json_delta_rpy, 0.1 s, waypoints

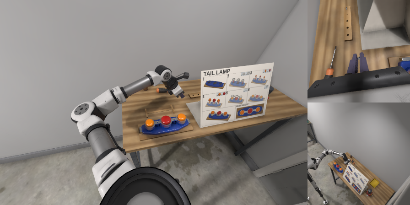R 727 -267 78, 10 -60 -79, -99 -15 -1, 8. Base. Camera 250 -13 535, 69 -11 -71, -16 -99 0

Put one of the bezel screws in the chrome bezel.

{"arm": {"position": {"x": -36.3, "y": 38.4, "z": 10.6}, "rotation": {"roll": 0.2, "pitch": 0.2, "yaw": -1.4}, "grip": 0.00}, "base": {"forward": 0.2, "left": 0.3, "turn_left": 0.0}}
